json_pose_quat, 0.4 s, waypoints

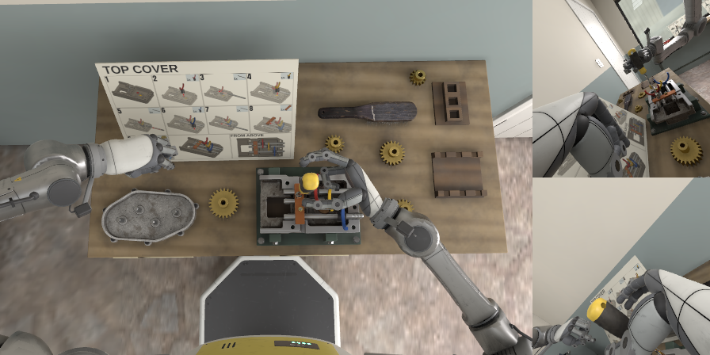R 410 -82 253, -2 100 -5, 100 2 -2, 64, tips 12 11 134, 26 91 135, 7 90 135, -11 44 70. L 459 209 195, 7 -33 -94, -30 89 -34, 0, tips 22 -48 87, 19 -51 134, 6 -47 80, -11 -43 72. Base. Camera 273 -6 1051, 18 1 -98, -1 -100 -1
{"right": {"position": [0.410, -0.082, 0.253], "rotation": [0.497, -0.513, -0.511, -0.478], "gripper": 0.064, "thumb": [0.012, 0.011, 0.134], "index": [0.026, 0.091, 0.135], "middle": [0.007, 0.090, 0.135], "ring": [-0.011, 0.044, 0.070]}, "left": {"position": [0.459, 0.209, 0.195], "rotation": [0.010, -0.158, 0.972, -0.171], "gripper": 0.000, "thumb": [0.022, -0.048, 0.087], "index": [0.019, -0.051, 0.134], "middle": [0.006, -0.047, 0.080], "ring": [-0.011, -0.043, 0.072]}, "base": [0.000, 0.000, 0.000]}

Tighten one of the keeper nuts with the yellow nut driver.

{"right": {"position": [0.410, -0.081, 0.261], "gripper": 0.065, "thumb": [0.012, 0.010, 0.134], "index": [0.026, 0.092, 0.135], "middle": [0.006, 0.091, 0.135]}, "left": {"index": [0.019, -0.052, 0.135], "middle": [0.007, -0.047, 0.080], "ring": [-0.011, -0.043, 0.071]}}
